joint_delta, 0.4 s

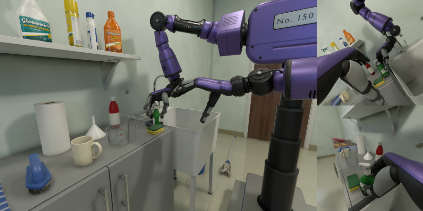R joints -47 121 -47 130 -51 -76 -147, 400 -722 943, 54 29 -79, 64 -75 16, 43, tips 26 46 218, 36 117 219, 7 114 219, -22 110 213, -48 113 191. L joints 65 -2 -98 93 20 -11 44, 432 -465 1033, 0 -64 -77, 0 77 -64, 168, tips 26 19 216, 37 -182 218, 7 -183 219, -22 -184 213, -49 -181 180. Torso joints 608. Camera 1169 -153 1193, -80 -57 -19, -58 82 -2

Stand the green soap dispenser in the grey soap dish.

R487512505503449506490485t501515497i500492498m500494498l500500500 L501500500501501499500500t500500500i500500500m500500500r500500500l500500500 T499
